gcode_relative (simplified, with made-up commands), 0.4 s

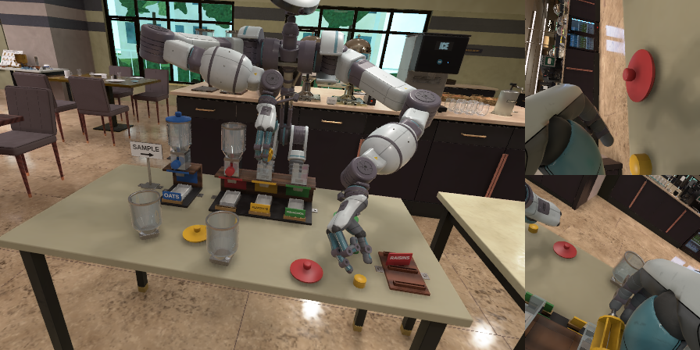R 585 -11 975, 1 0 -100, 100 -6 1, 73, tips 22 10 153, 30 108 154, 6 98 154. L 916 293 822, 54 46 -71, -67 74 -3, 31, tips 22 -22 153, 22 -94 154, 9 -55 92. Base. Camera 1546 116 1316, -91 -13 -41, -16 98 6

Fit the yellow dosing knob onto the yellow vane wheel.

T1 G91 G1 X0.7 Y-1.4 Z-4.7 A-0.1 B3.1 C-1.5 S57.6
T2 G91 G1 X2.5 Y1.8 Z-10.5 A0.0 B0.0 C0.0 S31.3
